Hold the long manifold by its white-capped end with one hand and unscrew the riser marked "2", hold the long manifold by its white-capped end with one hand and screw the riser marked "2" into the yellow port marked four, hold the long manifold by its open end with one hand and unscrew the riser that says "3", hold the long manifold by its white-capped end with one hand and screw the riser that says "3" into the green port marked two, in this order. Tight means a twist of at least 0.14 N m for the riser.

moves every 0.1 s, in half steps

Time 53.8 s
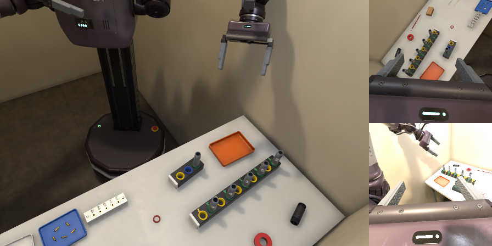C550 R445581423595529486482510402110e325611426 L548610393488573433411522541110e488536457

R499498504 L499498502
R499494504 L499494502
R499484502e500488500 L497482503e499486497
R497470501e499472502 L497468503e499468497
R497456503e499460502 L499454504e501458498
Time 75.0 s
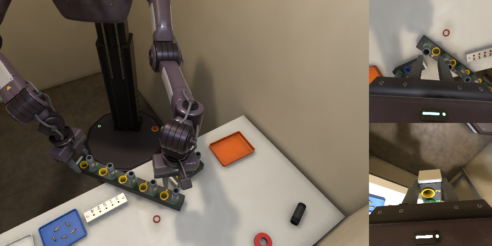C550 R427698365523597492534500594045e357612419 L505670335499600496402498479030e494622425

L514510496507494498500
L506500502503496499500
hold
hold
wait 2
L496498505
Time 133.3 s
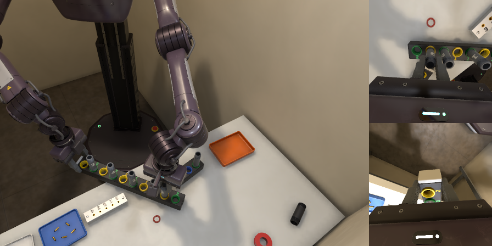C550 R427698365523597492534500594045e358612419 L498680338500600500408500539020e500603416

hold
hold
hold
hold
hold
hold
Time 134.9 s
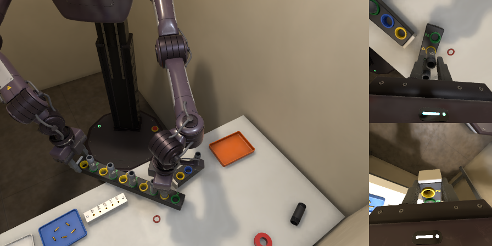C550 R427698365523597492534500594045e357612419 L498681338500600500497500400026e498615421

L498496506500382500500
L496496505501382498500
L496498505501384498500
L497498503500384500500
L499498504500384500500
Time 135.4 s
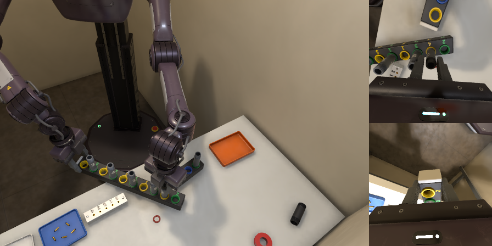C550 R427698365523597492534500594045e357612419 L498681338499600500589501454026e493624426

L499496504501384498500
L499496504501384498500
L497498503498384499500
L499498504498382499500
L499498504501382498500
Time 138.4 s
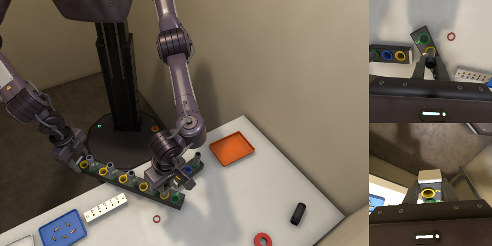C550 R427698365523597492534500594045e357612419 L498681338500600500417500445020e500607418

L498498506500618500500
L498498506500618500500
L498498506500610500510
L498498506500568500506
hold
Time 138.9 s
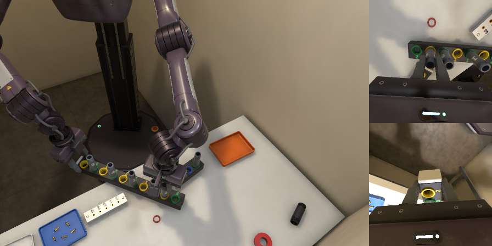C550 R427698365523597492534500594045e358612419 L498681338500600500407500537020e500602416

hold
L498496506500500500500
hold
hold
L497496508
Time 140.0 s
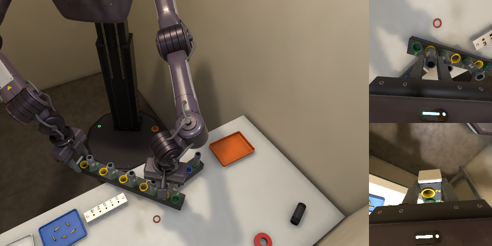C550 R427698365523597492534500594045e357612419 L499681338500600501400500503026e500605417

L496496507498382499500
L496498507500384500500
L498498506500384500500
L498496506501384498500
L498498506501384498500
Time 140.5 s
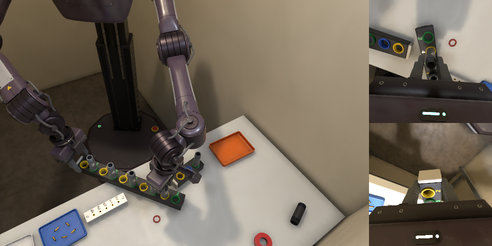C550 R427698365523597492534500594045e357612419 L498681338500600500453500412026e500611420

L498498506500382500500
L496496505500384500500
L496496505500384500500
L498496506500384500500
L498498506500384500500
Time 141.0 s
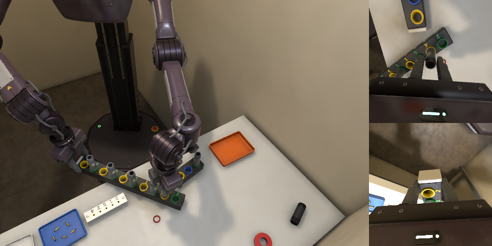C550 R427698365523597492534500594045e357612419 L499681338499600500558500419026e495620424

L496498505501384498500
L496498505501384498500
L497496503500384500500
L499496504500386500500
L499498504501386498500
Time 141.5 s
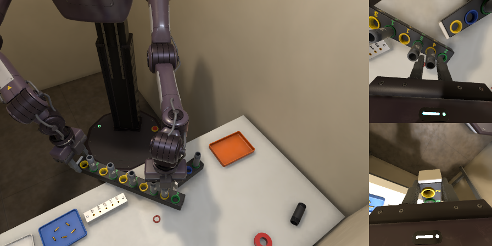C550 R427698365523597492534500594045e358612419 L498681338499600500599501516026e491627428

L499498504501384498500
L499498504499392497474
L499498504498434499500
L499498502500478500500
hold
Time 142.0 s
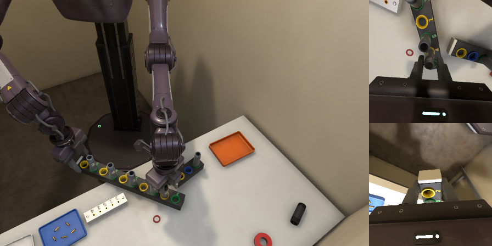C550 R427698365523597492534500594045e358612419 L498681338500600500562500579026e489628429

hold
hold
L499496504498508499500
L499496504498550499500
L499498504500594500500
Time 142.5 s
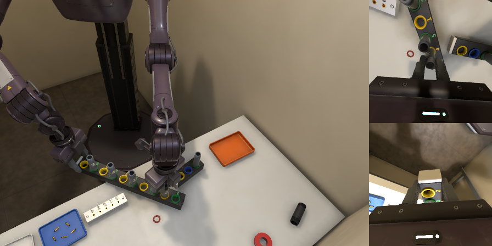C550 R427698365523597492533500594045e357612419 L498681338500600500574500568020e489628429

L499498504500612500500
L499498504500616500500
L499498504500616500500
L499498504500616500500
L497498503500616500500
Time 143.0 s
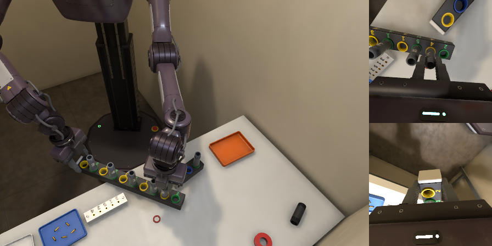C550 R427698365523597492534500594045e357612419 L498681338500600500594500466020e492625427

L497498503500616500500
L497496503500616500500
L497496503499618502500
L496498505500618500500
L498498506500616500500
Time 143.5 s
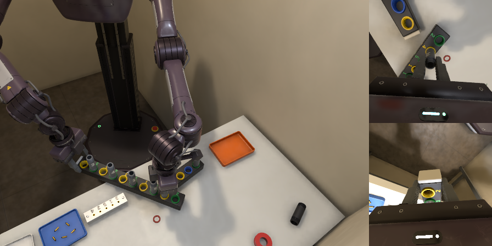C550 R427698365523597492534500594045e357612419 L498681338500600500521500402020e498616422

L498498506500616500500
L498496506500616500500
L498496506500616500500
L498496506500616500500
L498498506500616500500
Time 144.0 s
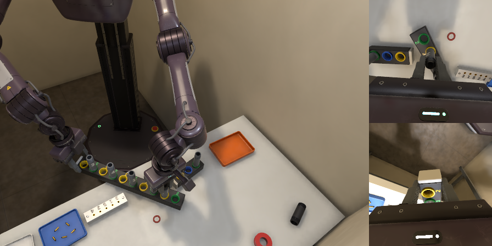C550 R427698365523597492534500594045e357612419 L498681338500600500416500446020e500607418

L497498508500608500500
L497496508500568500500
L497496508500526500500
L498496506
hold
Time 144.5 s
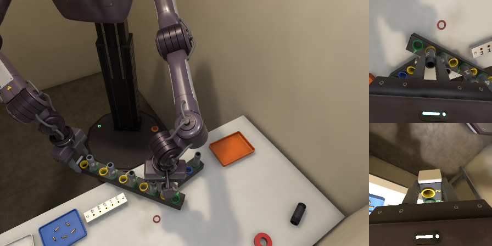C550 R427698365523597492534500594045e357612419 L498681338500600500400500495020e500604417

hold
L498496506500546500500
L498496506500584500500
L498498506500564500500
hold
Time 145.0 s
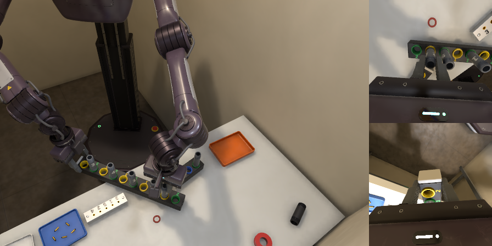C550 R427698365523597492534500594045e357612419 L498681338500600501406500535020e500602416

hold
hold
L497496508498502499510
L497496508498502499506
hold
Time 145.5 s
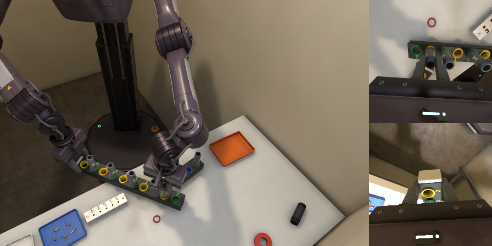C550 R427698365523597492534500594045e357612419 L498681338500600500407500536020e500602416

L497496508500500500500
hold
hold
hold
hold
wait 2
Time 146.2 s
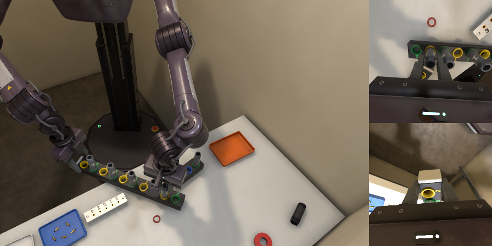C550 R427698365523597492534500594045e357612419 L498681338500600500407500536026e500602416

L498470506
L496442507500500500514
L486440510500496500500
L475458517500494500500
L471472516500494500500e490504499
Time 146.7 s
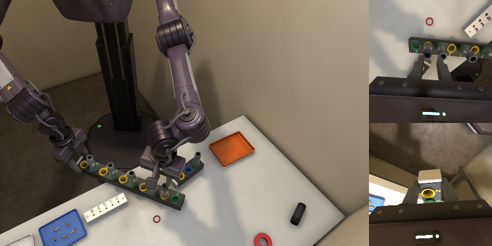C550 R427698365523597492534500594045e357612419 L496671339500600500406500534033e500600415

L470482513500496500500e487510500
L463488511e477530505
L468490512500496500500e462554512
L463492523502490501500e443566519
L452494530502488501500e425562521
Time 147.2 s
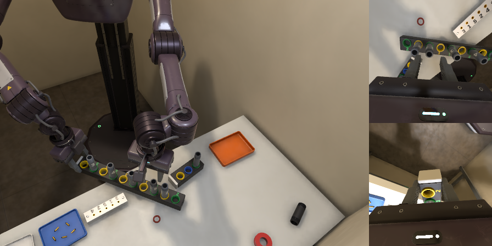C550 R427698365523597492534500594045e357612419 L487668341499600499404500529040e492611418

L436500533501488498500e419556527
L429506535501488498500e426550532
L442514529501490498500e459538528
L464520519500492500500e494526519
L483516511500494500500e508512509
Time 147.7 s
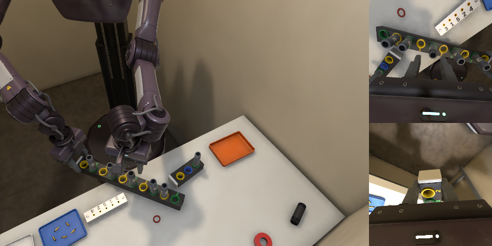C550 R427698365523597492534500594045e358612419 L473671347500600500402500518040e476624426

L494504506e509502499
hold
hold
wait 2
L501496504
L501496503
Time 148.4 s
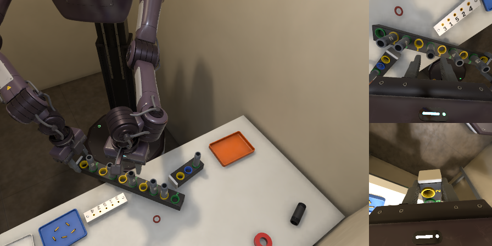C550 R427698365523597492534500594045e357612419 L472672347500600500401500517040e475624426

hold
hold
hold
L501514504
L499530504e530510506
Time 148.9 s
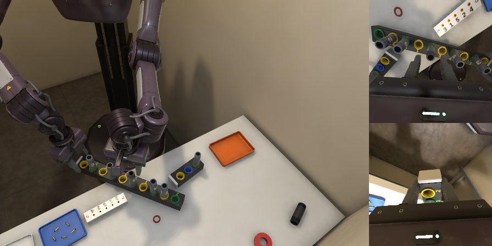C550 R427698365523597492534500594045e358612419 L472674347500600500402500517040e477624426

L500534506
L499528504
L499524504
L501522504500500500491
L499522504
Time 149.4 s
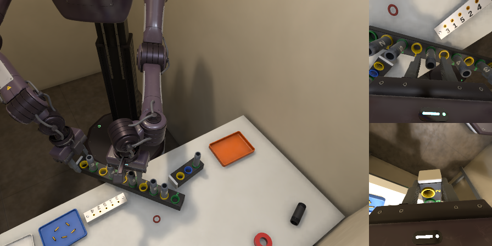C550 R427698365523597492534500594045e357612419 L472683347500600500401500517040e482627428

L501520504
L501518504
L499516504
L501508504
hold
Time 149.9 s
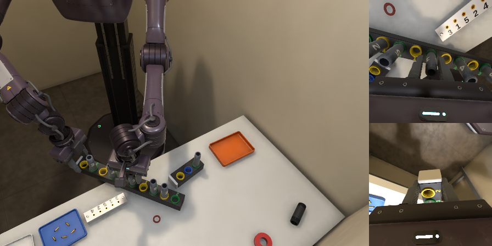C550 R427698365523597492534500594045e357612419 L472687347500600500401500517031e485627428

hold
R499498502498500499521 L498498506498500499469
hold
L501498504500500500500
hold
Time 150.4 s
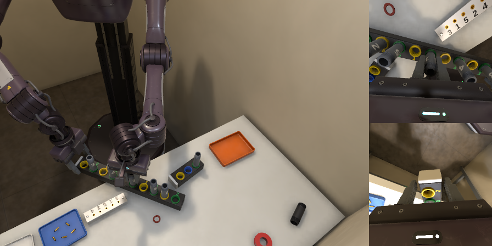C550 R427698365523597491534500594064e357612419 L472687347500600500401500517020e485628428

hold
hold
hold
hold
L499498504e498500499
Le493510508
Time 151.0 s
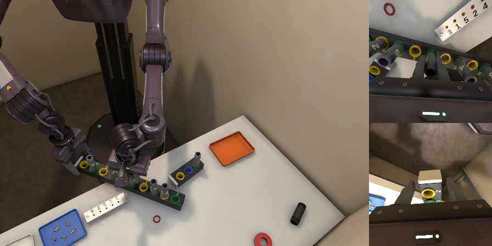C550 R427698365523597491534500594066e357612419 L472687347500600500401500517020e485628429

Le489514513
Le489514515
Le491514514
Le492512512
L501494504
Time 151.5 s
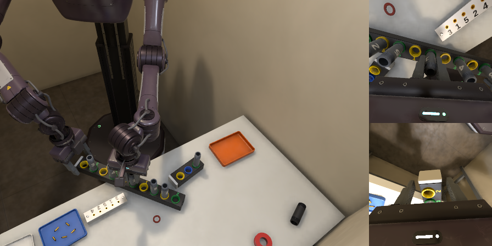C550 R427698365523597491534500594066e357612419 L472687347500600500401500517020e482633434

L513476498
L530454491
L553440480
L570436475500498500500
L559440469500476500500
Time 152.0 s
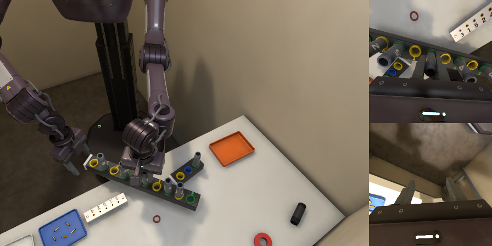C550 R427698365523597491534500594066e357612419 L485675342501600500401501515020e484629430

L531448466499450502500
L502466469500430500500
L485482476498420499500
L477494486498416499500
L477494492500416500500
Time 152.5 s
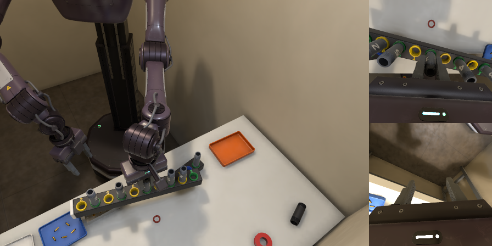C550 R427698365523597491534500594066e357612419 L484671335500600500416500446020e485623425

L479494495500416500500
L482494498498418499500
L482494504498418499500
L482494509499418502500
L483494511499418502500
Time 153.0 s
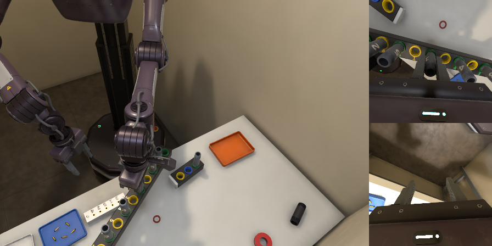C550 R427698365523597491534500594066e357612419 L480671334500600500481500402020e482624425

L487494514500418500500
L488494517500416500500
L490494522500416500500e492500499
L495494526500418500500
L497494527498418499500
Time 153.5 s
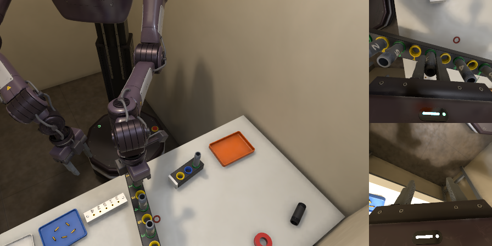C550 R427698365523597491534500594066e357612419 L478670339500600500557500418020e481627428

L503496528500418500500
L506496532500420500500
L509496530500430500500
L510498527500440500500
L509508522501456498500
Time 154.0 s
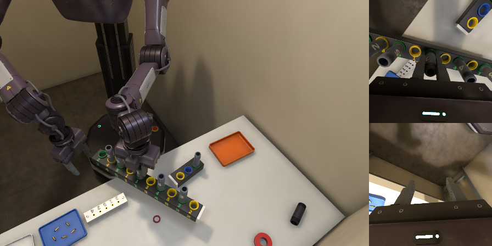C550 R427698365523597491534500594066e357612419 L480671346500600500596500472020e484631431

L505516516501472498500e495494496
L502512511500486500500e492490493
Le492492491
hold
L499494502499500497500
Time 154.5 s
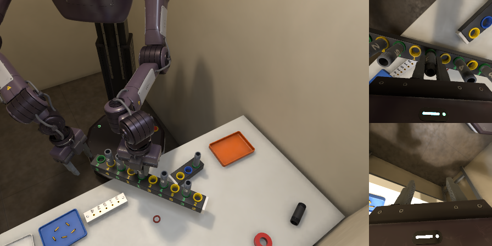C550 R427698365523597491534500594066e357612419 L480674347500600500598501481020e485631431

hold
L499494504
hold
hold
Le492486487
L499494504
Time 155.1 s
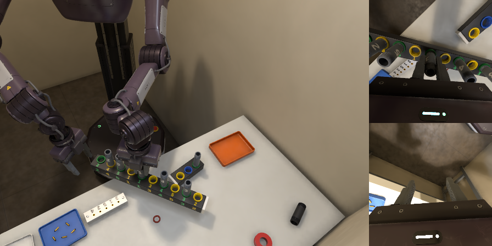C550 R427698365523597491534500594066e357612419 L480674347500600500598500481020e484630431

L482500509
L464508518500498500500
L455512521e475502500
L456512519e472498497
L460514518e471498499
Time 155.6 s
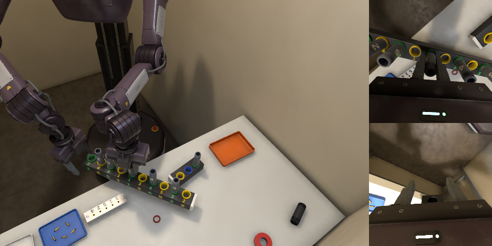C550 R427698365523597491534500594066e357612419 L471678351500600500598500482020e481631432

L463514517e472502503
L470514515e475506506
L475512513
L482514511
R499496504500500500489 L487516508
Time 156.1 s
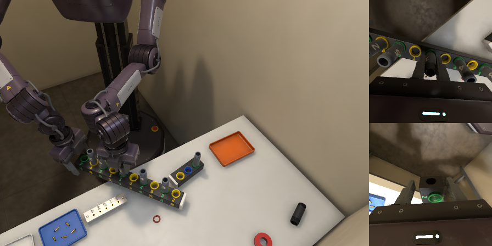C550 R427698365523597491534500594066e357612419 L463684354500600500598500482020e476633434

L492516506
R499498502 L498512506
L501504504
hold
hold
